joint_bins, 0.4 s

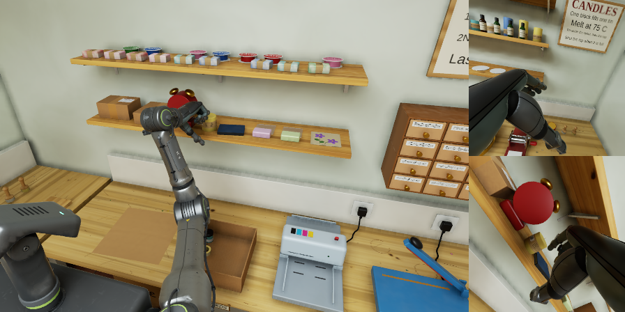R joints 87 -4 94 -30 -111 -12, 734 -67 511, 51 -43 -75, 86 18 48, 66, tips 18 -2 148, 18 112 149, 7 52 88, -12 48 78, -25 46 71. L joints 33 128 121 69 -107 137, 419 644 567, 63 42 -65, 34 -91 -25, 114, tips 18 13 147, 25 -124 148, 5 -124 149, -15 -125 145, -33 -123 122. Torso joints 675. Camera -191 -450 962, 84 24 -50, 27 -96 0

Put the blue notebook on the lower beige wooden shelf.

128 128 129 127 128 128 149 128 128 128 128 128 128 128 128 128 128 128 128 128 128 128 128 128 128 128 127 128 255 128 128 128 128 128 128 128 128 128 128 128 128 128 128 128 128
